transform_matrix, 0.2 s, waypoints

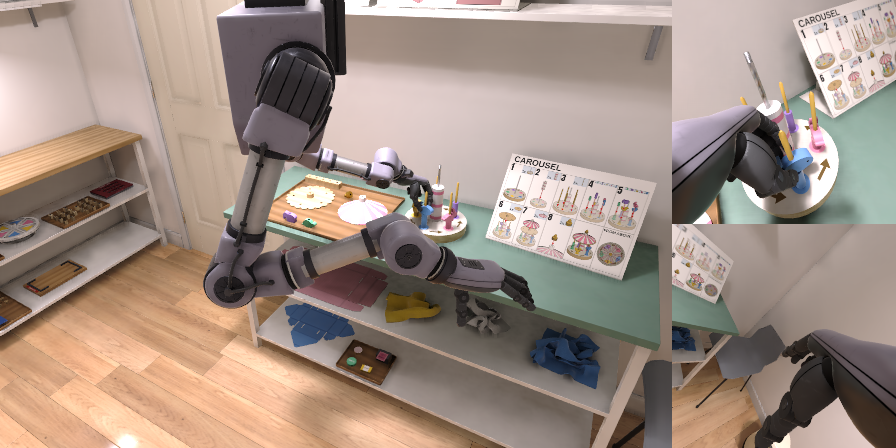R 380 -302 306, 36 -12 -92, 93 13 35, 96, tips 15 -12 123, 26 105 124, 5 106 125, -16 106 122, -40 102 103. L 382 430 116, 26 -24 -94, -74 -68 -3, 24, tips 15 -27 124, 22 -66 125, 5 -65 125, -12 -42 58, -28 -39 53. Base. Camera 120 -934 885, -3 85 -52, 100 1 -4
right matrix: -0.083 0.928 0.363 0.380 0.984 0.134 -0.116 -0.302 -0.156 0.348 -0.924 0.306; gripper: 0.096; thumb: 0.015 -0.012 0.123; index: 0.026 0.105 0.124; middle: 0.005 0.106 0.125; ring: -0.016 0.106 0.122; little: -0.040 0.102 0.103
left matrix: 0.627 -0.736 0.257 0.382 -0.695 -0.677 -0.244 0.430 0.354 -0.026 -0.935 0.116; gripper: 0.024; thumb: 0.015 -0.027 0.124; index: 0.022 -0.066 0.125; middle: 0.005 -0.065 0.125; ring: -0.012 -0.042 0.058; little: -0.028 -0.039 0.053
base: 0.000 0.000 0.000

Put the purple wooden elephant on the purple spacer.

left matrix: 0.626 -0.736 0.257 0.382 -0.695 -0.677 -0.244 0.431 0.353 -0.026 -0.935 0.118; gripper: 0.025; thumb: 0.015 -0.026 0.124; index: 0.023 -0.067 0.125; middle: 0.005 -0.067 0.125; ring: -0.012 -0.041 0.063; little: -0.028 -0.038 0.058
